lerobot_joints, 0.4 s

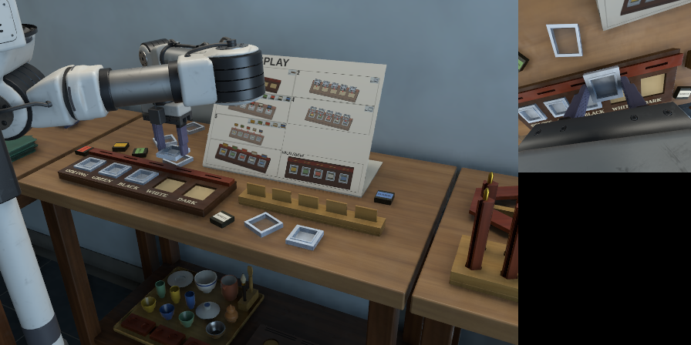R joints 54 93 -95 128 88 -86 66, 615 53 886, 1 -4 -100, 13 -99 4, 57. Torso joints 650. Base. Camera -128 -781 1377, 70 54 -46, 59 -80 -4
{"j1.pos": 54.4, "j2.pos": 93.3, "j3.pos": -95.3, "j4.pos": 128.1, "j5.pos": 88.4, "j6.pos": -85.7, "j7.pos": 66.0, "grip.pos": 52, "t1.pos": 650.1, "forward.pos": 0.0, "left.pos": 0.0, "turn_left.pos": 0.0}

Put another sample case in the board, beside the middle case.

{"j1.pos": 63.5, "j2.pos": 92.4, "j3.pos": -100.0, "j4.pos": 137.8, "j5.pos": 83.5, "j6.pos": -83.3, "j7.pos": 66.3, "grip.pos": 43, "t1.pos": 650.3, "forward.pos": -0.1, "left.pos": 0.1, "turn_left.pos": 0.0}
